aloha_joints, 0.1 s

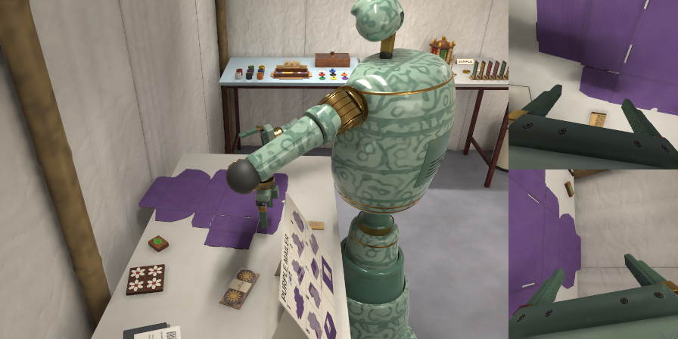R joints 50 14 -79 80 -5 -7 -37, 515 131 187, 49 84 -20, 1 23 97, 110. L joints 44 66 -83 124 79 -83 118, 275 279 65, -5 -4 -100, 52 -85 0, 110. Torso joints 418. Base. Camera -538 1195 982, 59 -62 -51, -74 -68 -3
[0.773, 1.149, -1.442, 2.164, 1.373, -1.456, 2.058, 1.00, 0.881, 0.252, -1.386, 1.404, -0.095, -0.129, -0.642, 1.00, 0.418, 0.000, 0.000, 0.000]

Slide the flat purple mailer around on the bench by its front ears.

[0.771, 1.147, -1.443, 2.160, 1.371, -1.453, 2.056, 1.00, 0.697, 0.239, -1.266, 1.377, 0.053, -0.482, -0.341, 1.00, 0.419, 0.000, 0.000, 0.000]
